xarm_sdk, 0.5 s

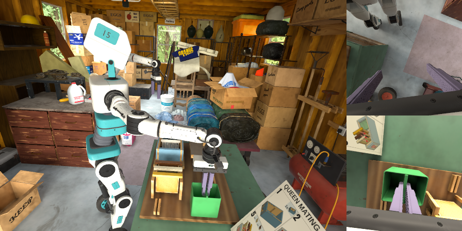R 306 -744 113, 0 -1 -100, -88 47 0, 7. L 439 199 267, 0 0 -100, 0 100 0, 128. Base. Camera -101 -1201 689, 42 83 -37, 90 -44 5
right.set_servo_cartesian([306.2, -744.3, 113.2, -179.9, -0.4, -117.9])
right.set_gripper_position(50)
left.set_servo_cartesian([439.2, 199.3, 266.5, -180.0, 0.0, 180.0])
left.set_gripper_position(850)
base.move(0.0, 0.0, 0.0)

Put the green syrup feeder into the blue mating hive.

right.set_servo_cartesian([305.8, -743.6, 128.9, -179.8, -0.4, -117.9])
right.set_gripper_position(0)
base.move(0.0, -0.1, 0.0)
